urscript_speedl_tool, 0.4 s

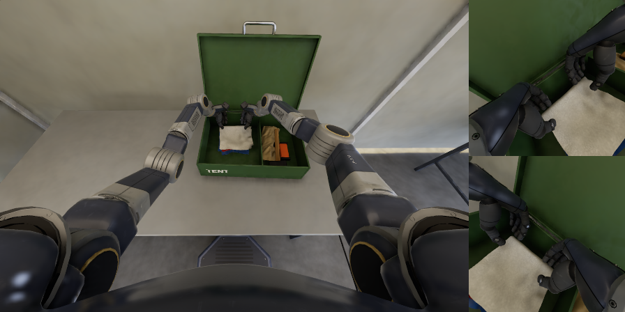R 54 619 602, -25 96 -14, -28 7 96, 27, tips 15 26 125, 21 68 125, 4 68 126, -12 68 121, -27 71 109. L -59 618 602, 22 97 -12, -24 -6 -97, 28, tips 15 -25 124, 21 -68 125, 4 -68 125, -13 -69 122, -28 -71 109. Base. Head 0 57. Camera 718, 0 84 54, 100 0 0

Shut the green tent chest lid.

speedl(in_tool([0.029, -0.026, -0.071, -0.08, 0.00, -0.02]), a=5) # right
rq_move(178) # right
set_thumb([-0.001, -0.004, 0.001]) # right
set_index([0.000, 0.002, 0.000]) # right
set_middle([0.000, 0.002, 0.000]) # right
set_ring([0.001, 0.000, 0.002]) # right
set_little([0.001, 0.003, 0.000]) # right
speedl(in_tool([0.023, 0.026, -0.072, 0.07, 0.00, 0.02]), a=5) # left
rq_move(178) # left
set_thumb([0.000, 0.000, 0.000]) # left
set_index([0.000, -0.002, 0.000]) # left
set_middle([0.000, 0.000, 0.000]) # left
set_ring([0.000, -0.002, 0.000]) # left
set_little([0.000, 0.000, 0.000]) # left
set_base([0.000, 0.000, 0.000])
set_head([0.00, 0.00])
